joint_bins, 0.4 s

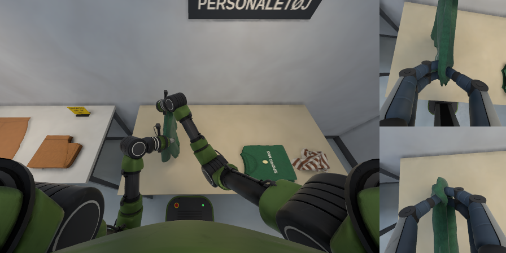R joints -33 26 93 19 -74 111, 632 137 1201, 54 -1 -84, 3 -100 2, 2, tips 0 -9 142, 12 10 145, -12 10 145. L joints -5 -18 145 37 -90 97, 421 136 1200, 54 -1 -84, 3 -100 3, 3, tips 0 10 142, 12 -10 145, -12 -10 144. Torso joints 839. Base. Head 0 57. Camera 105 8 1831, 54 0 -84, 0 -100 0

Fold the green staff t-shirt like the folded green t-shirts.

128 128 127 129 128 128 0 128 128 128 128 128 128 128 128 128 129 128 128 129 128 127 0 128 128 128 128 128 128 128 128 128 128 117 83 132 128 128
